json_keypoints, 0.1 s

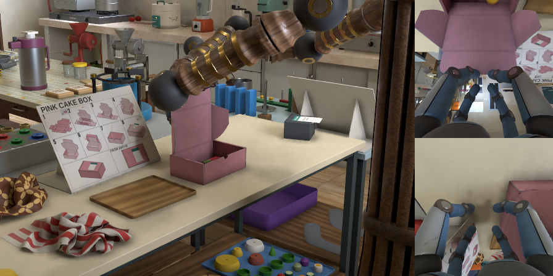R 814 -63 130, -6 24 -97, -71 67 21, 65, tips 0 -42 178, 42 0 179, 0 43 178, -42 0 179. L 718 17 309, 71 2 -71, -52 69 -50, 34, tips 0 27 179, 27 1 179, 0 -27 179, -26 0 179. Base. Camera -674 1507 734, 63 -72 -29, -75 -66 0
{"right": {"points": [820.6, -91.9, 246.5, 843.8, -91.6, 121.4, 783.4, -34.7, 139.1], "thumb": [0.0, -41.9, 178.4], "index": [41.9, -0.1, 178.8], "middle": [0.1, 42.6, 178.5], "ring": [-41.9, 0.2, 178.6]}, "left": {"points": [633.6, 14.4, 394.0, 704.2, 35.3, 295.5, 732.2, -2.2, 322.4], "thumb": [0.0, 26.7, 179.0], "index": [26.6, 0.5, 179.0], "middle": [-0.1, -26.8, 178.8], "ring": [-26.2, -0.1, 178.6]}, "base": [0.0, 0.0, 0.000]}

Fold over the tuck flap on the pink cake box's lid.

{"right": {"points": [814.2, -60.8, 238.0, 837.0, -63.5, 112.8, 776.8, -6.3, 129.3], "thumb": [0.0, -41.5, 178.8], "index": [42.0, -0.1, 178.8], "middle": [0.2, 42.7, 178.4], "ring": [-42.1, 0.2, 178.6]}, "left": {"points": [629.8, 15.7, 370.3, 701.6, 36.6, 272.5, 729.3, -0.9, 299.8], "thumb": [0.0, 27.2, 178.8], "index": [27.0, 0.4, 179.2], "middle": [-0.1, -26.4, 179.0], "ring": [-26.3, -0.1, 179.3]}}
